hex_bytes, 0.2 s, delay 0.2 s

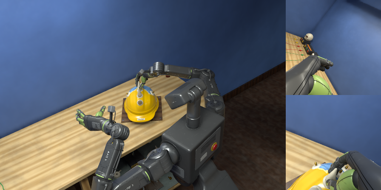R -119 1212 1666, -32 95 -7, -50 -11 86, 14, tips 16 34 124, 23 61 125, 7 65 125, -10 43 56, -22 42 51. L -316 946 1137, -21 16 96, 98 4 21, 96, tips 15 12 123, 21 -106 124, 4 -106 125, -13 -107 122, -28 -104 102. Base. Camera 1422, -5 61 79, 100 8 0

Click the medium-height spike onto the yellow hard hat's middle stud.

84381072E800800800FEC8008008008008008008008008008008008008008008008007FA81C800800800000800800800800800800800800800800800800800800800800800800
